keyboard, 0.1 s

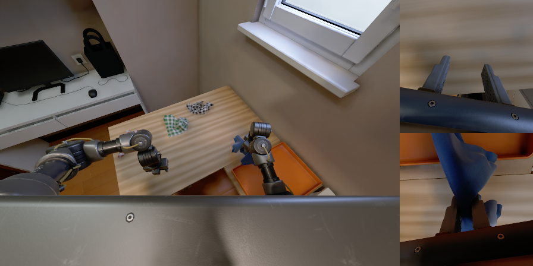R 278 710 329, 4 100 0, -80 3 -59, 15. L -216 742 215, 0 100 1, 99 0 13, 50. Base. Head 0 58. Camera 824, 0 85 53, 100 0 0

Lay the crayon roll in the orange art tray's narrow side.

R> d5 s10 e1 x5
